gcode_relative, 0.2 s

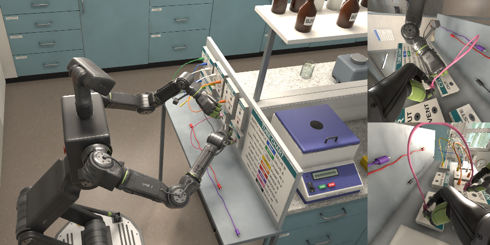R 669 -22 117, 79 5 -61, -8 100 -1, 0, tips 17 37 123, 16 58 125, 7 45 63, -10 43 56, -22 42 51. L 614 53 223, 77 2 -64, -2 100 0, 1, tips 15 -35 125, 16 -58 125, 7 -45 63, -10 -42 56, -22 -42 51. Base. Camera 2 -1218 1373, 25 71 -66, 96 -27 7

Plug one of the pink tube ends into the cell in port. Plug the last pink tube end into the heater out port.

T1 G91 G1 X-3.3 Y3.3 Z0.9 A0.1 B0.2 C0.3 S0.0
T1 M100 (thumb) 0.2 -22.6 11.5
T1 M100 (index) -5.6 26.6 14.6
T2 G91 G1 X0.4 Y0.0 Z-0.2 A0.0 B0.0 C0.0 S0.0
